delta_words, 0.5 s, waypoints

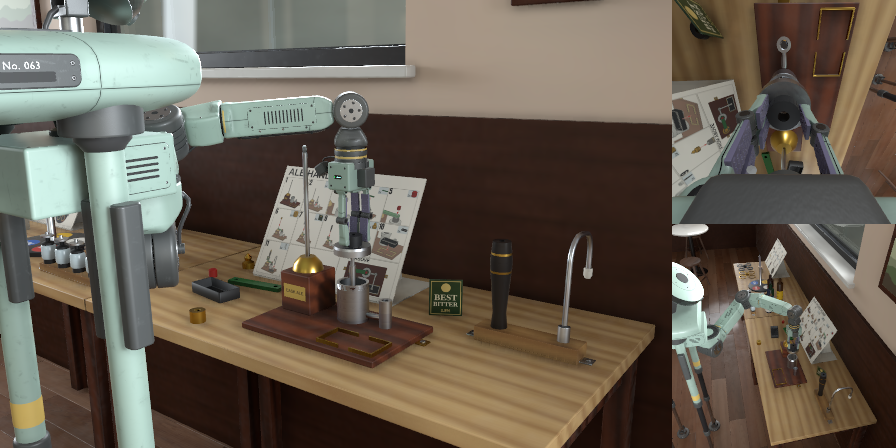R 27 329 1326, 0 100 0, -63 0 -78, 38. Base. Camera 522, 0 23 97, 100 2 0

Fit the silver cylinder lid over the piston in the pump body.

R down 12 cw 1 close 10 B500500500
